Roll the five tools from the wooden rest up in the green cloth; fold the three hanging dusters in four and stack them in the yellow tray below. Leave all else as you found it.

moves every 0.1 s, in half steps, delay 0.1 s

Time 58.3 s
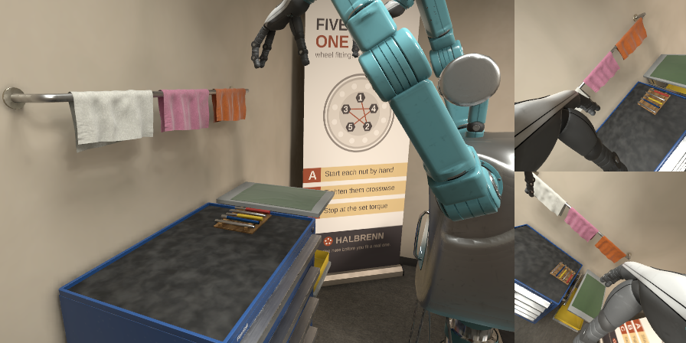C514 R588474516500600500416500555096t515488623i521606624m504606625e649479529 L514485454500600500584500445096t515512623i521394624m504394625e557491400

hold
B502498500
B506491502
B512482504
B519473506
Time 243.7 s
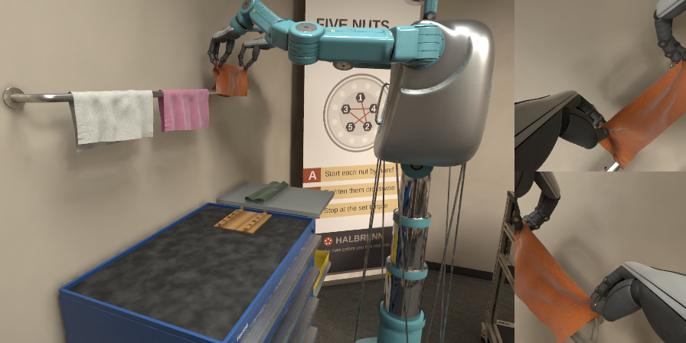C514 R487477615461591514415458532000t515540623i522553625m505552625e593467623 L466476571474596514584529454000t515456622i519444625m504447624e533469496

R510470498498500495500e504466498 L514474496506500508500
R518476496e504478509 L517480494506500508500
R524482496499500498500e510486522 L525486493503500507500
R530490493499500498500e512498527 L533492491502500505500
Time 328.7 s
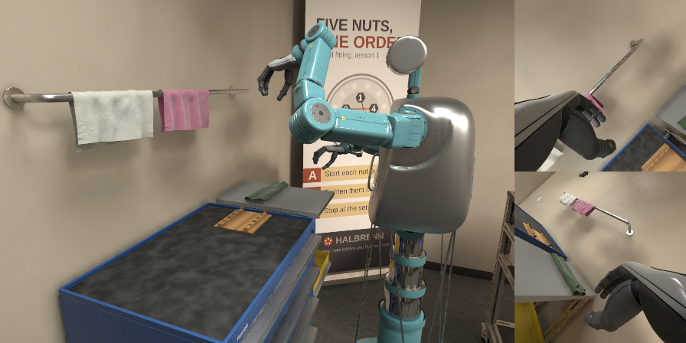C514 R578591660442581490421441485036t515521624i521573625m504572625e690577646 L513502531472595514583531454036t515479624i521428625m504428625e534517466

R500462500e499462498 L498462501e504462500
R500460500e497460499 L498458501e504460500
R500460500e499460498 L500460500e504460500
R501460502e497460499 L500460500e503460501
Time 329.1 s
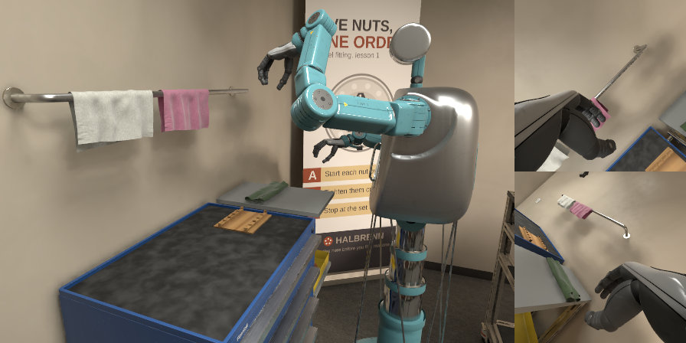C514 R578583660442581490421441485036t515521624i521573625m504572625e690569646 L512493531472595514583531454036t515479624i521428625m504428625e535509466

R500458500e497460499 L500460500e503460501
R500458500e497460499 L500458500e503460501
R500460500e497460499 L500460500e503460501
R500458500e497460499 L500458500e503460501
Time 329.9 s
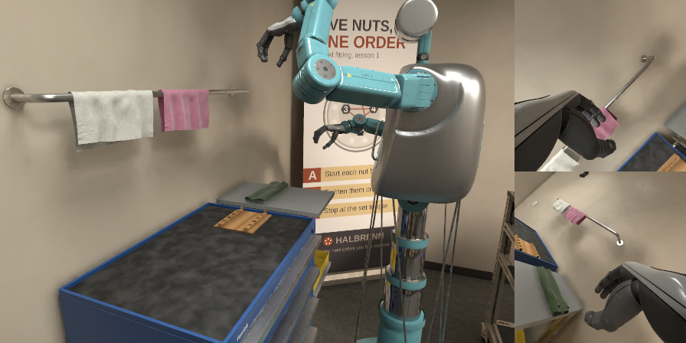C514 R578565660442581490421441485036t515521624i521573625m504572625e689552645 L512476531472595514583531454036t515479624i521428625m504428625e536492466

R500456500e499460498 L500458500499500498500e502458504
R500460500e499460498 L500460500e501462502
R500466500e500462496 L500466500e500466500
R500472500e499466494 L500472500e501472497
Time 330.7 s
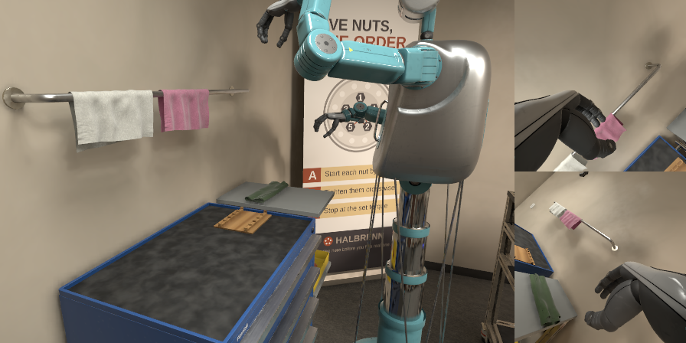C514 R578553660442581490420442485036t515521624i521573625m504572625e689540644 L512464531473595514584530454036t515479624i521428625m504428625e536480467

hold
hold
B500501500
B500508500
B499520500
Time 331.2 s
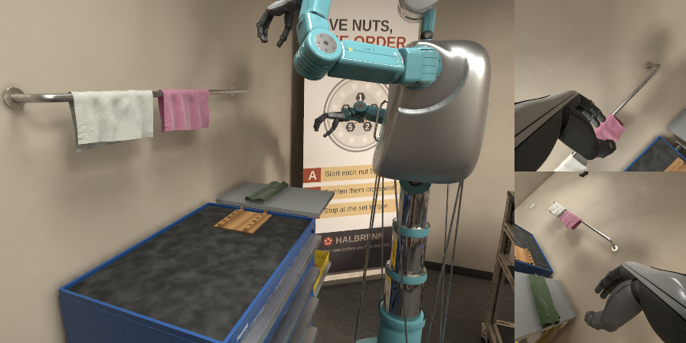C514 R578553660442581490420441485036t515521624i521573625m504572625e688540643 L512464531473595514584530454036t515479624i521428625m504428625e536480466

B498534500
B497546499
B497554499
B496559500
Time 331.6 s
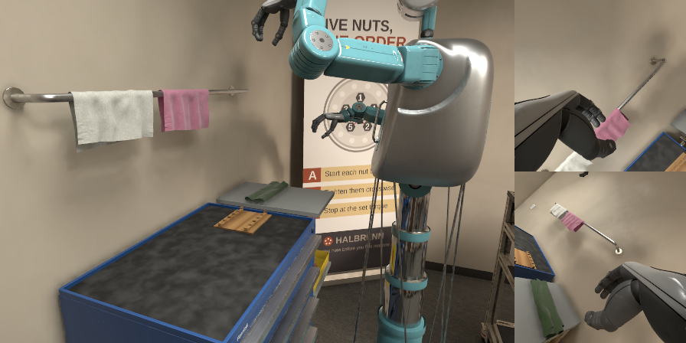C514 R571553645442581490420441485036t515521624i521573625m504572625e681540626 L506464516473595514583530454036t515479624i521428625m504428625e528480449

B496561500
B497560499
B497555499
B497548500
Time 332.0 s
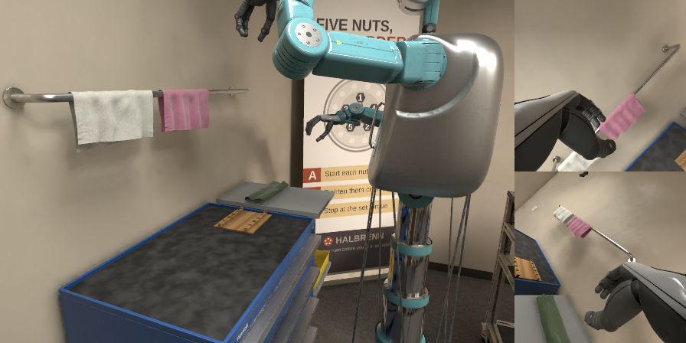C514 R561552621442581490420441485036t515521624i521573625m504572625e670540602 L495464492473595514583530454036t515479624i521428625m504428625e517480426

B498538500
B499525499
B499512499
L502498510
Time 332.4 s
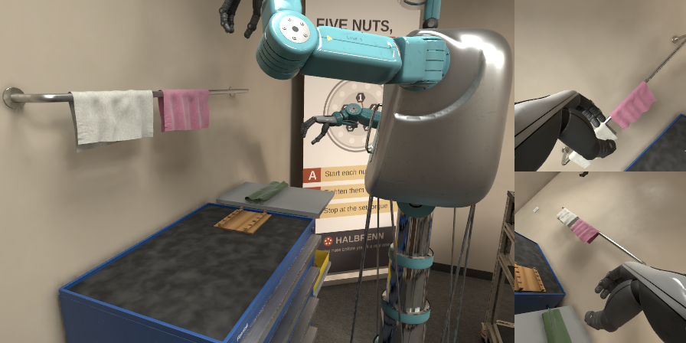C514 R554552607442581490420442485036t515521624i521573625m504572625e666540591 L488464478473595514583530454036t515479624i521428625m504428625e512480414

hold
hold
hold
hold
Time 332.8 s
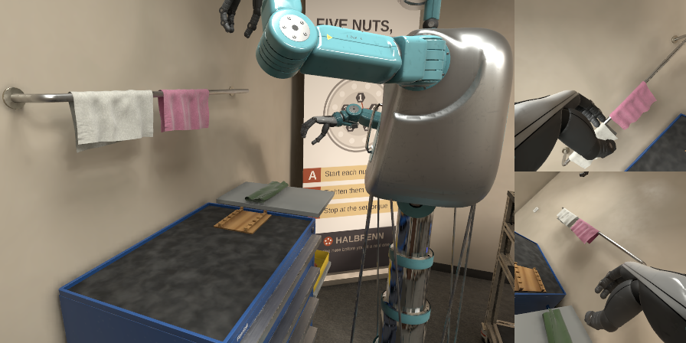C514 R555553608442581490420441486036t515521624i521573625m504572625e666540592 L489463479473595514583530454036t515479624i521428625m504428625e512480415

hold
hold
R496496495 L497500503
R488488488500502500500 L493502503e503496492
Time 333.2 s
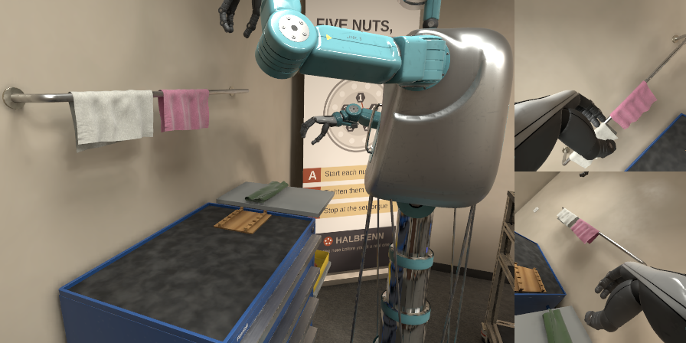C514 R555552608442581490420441486036t515521624i521573625m504572625e666540591 L489463479473595514583530454036t515479624i521428625m504428625e512480415

R479478477501504502500 L486504504499500498500e504488494
R473470469501506502500 L483504506e503490497
R462460460499508503500 L479504512499500498500e503488497
R453454449499510503500 L472508515498500496500e503488497
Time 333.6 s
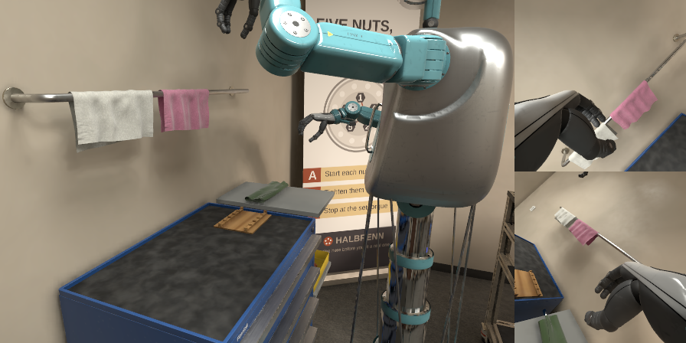C514 R550547602442581492420441488036t515521624i521573625m504572625e662541593 L486464480474596513584529453036t515479624i521428625m504428625e513478414

R444444440500512504500 L465508516498500496500e499492507
R437438434500514504500 L464508516498500496500e496500511
R435434433500514504500 L462508517498500496500
R436432432500514504500 L463508519
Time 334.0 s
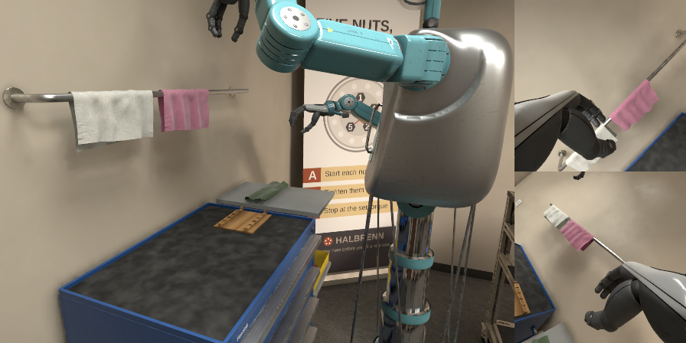C514 R537535590439579497421439496036t515521624i521573625m504572625e645548588 L479466484477597512585526453036t515479624i521428625m504428625e512477416

R436434432500514504500 L463510519498500496500
R436434432500514504500 L463510519498500496500
R436432430500514504500 L463508519498500496500
R436434430502514504500 L462508517498500496500
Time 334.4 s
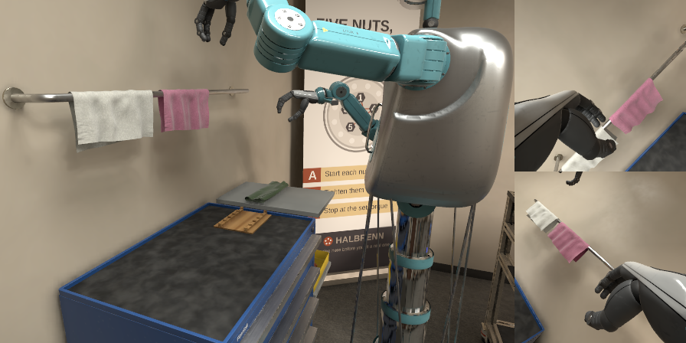C514 R524521576437577503423437504036t515521624i521573625m504572625e620550580 L471468488480597510585522453036t515479624i521428625m504428625e511477421

R436434432502514504500e389468473 L462508517
R436434432500514504500e400446501 L463510519499500498500
R435440439500512504500e410432514 L463512519498500496500
R436446446500512504500e418426513 L461512520498500496500
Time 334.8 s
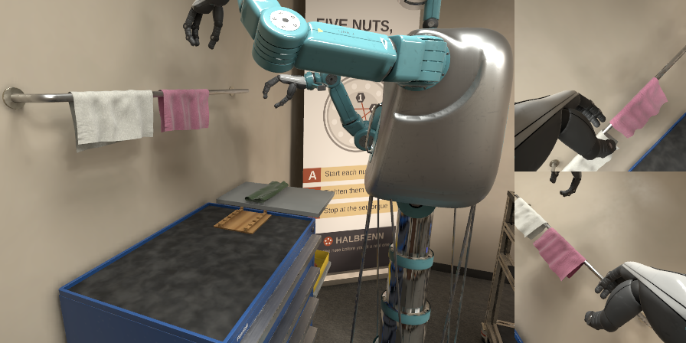C514 R510507561435576510425435512036t515521624i521573625m504572625e598540578 L463470491483598509586519453036t515479624i521428625m504428625e510477427

R435454453500512504500e428426506 L461516520497500497500
R435460459501510502500e437426502 L461520520497500497500
R436468470501508502500e448430502 L459522521498500496500
R435476479499508503500e456436500 L457524522498498496500
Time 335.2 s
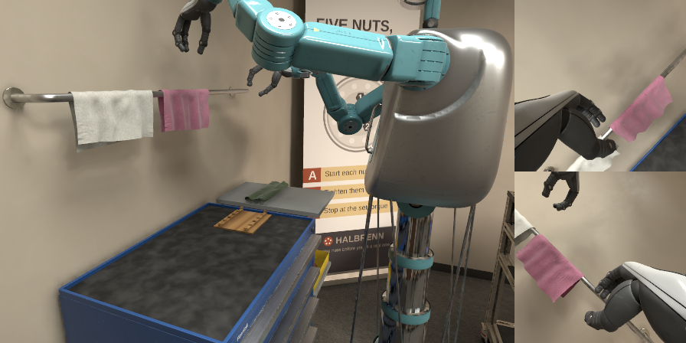C514 R496497552435574516428433517036t515521624i521573625m504572625e584524579 L454473496486599507586515452036t515479624i521428625m504428625e509476433

R434484486499508503500e463450486 L458528523498498496500
R432488491501506502500 L458530523498500496500
R434488490501506502500 L457530522498500496500
R435490488499506503500 L458530519498500496500
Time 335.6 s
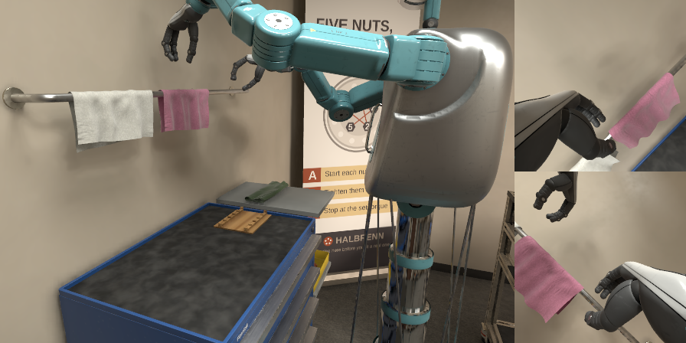C514 R482494549435573521430432522036t515521624i521573625m504572625e576515573 L445480500490599506587512452036t515479624i521428625m504428625e509475441

R439490490499504503500e474462472 L463526519497500497500
R447492493501504502500e477454484 L464524518497500497500
R456494496501504502500e482456489 L471518518
R465496496e485460491 L479516512499500498500
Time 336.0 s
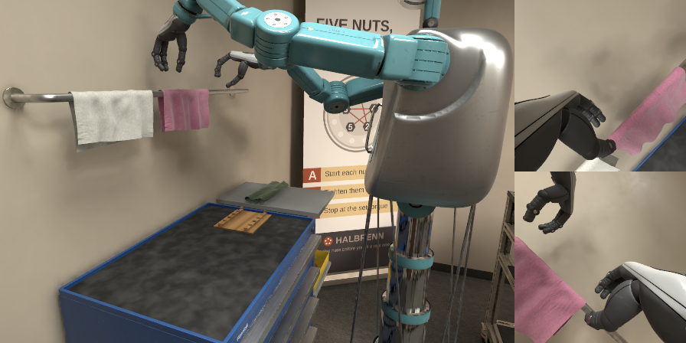C514 R469491548435572524432431524036t515521624i521573625m504572625e570505568 L437485504493600503587508452036t515479624i521428625m504428625e511472451

R474496496499502503500e492468497 L485510507
R484496498e495478498 L491506504
L495504502
hold
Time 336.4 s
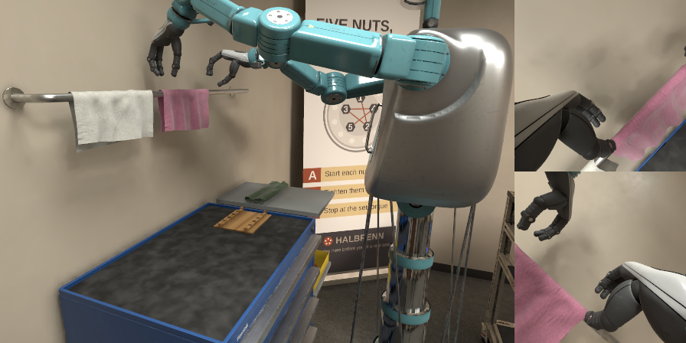C514 R465491547435572525433430526036t515521624i521573625m504572625e569500568 L435487506494600503587507452036t515479624i521428625m504428625e512470455

hold
hold
R498502501 L500502500
R494506501e500490504 L500506500
R490510502e497486503 L498512501
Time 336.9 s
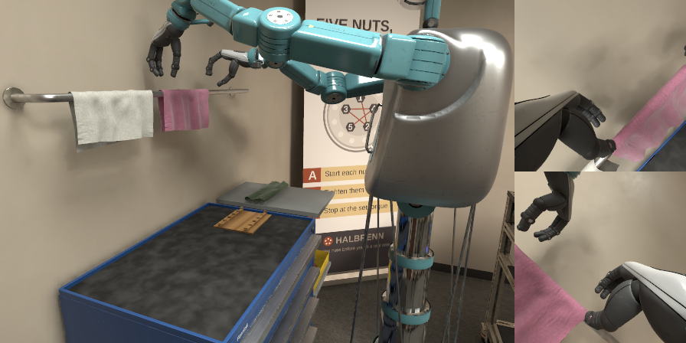C514 R464491547435572524433430526036t515521624i521573625m504572625e569500568 L434488506494600503587507452036t515479624i521428625m504428625e512471454

R489512505e500490504 L498516501
R485518505e497492499 L498520501
R483520506e499494498 L497524499
R482520504e496490495 L497528499
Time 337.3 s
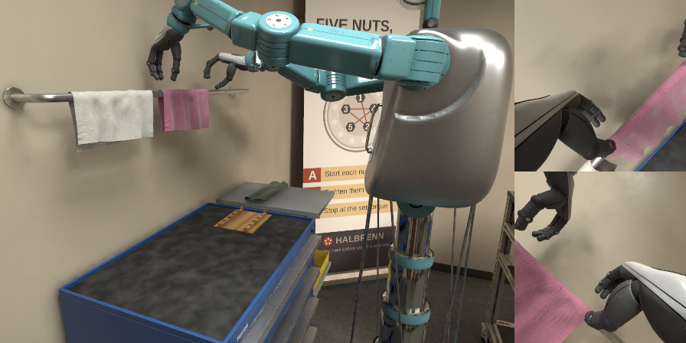C514 R461494548435572525433430526036t515521624i521573625m504572625e569498568 L434491506493600503587507452036t515479624i521428625m504428625e511474453

R480520505e496486495 L497528499
R481522506e496486495 L500526500
R481520506e497490493 L498526501
R485518505e497492493 L498522501
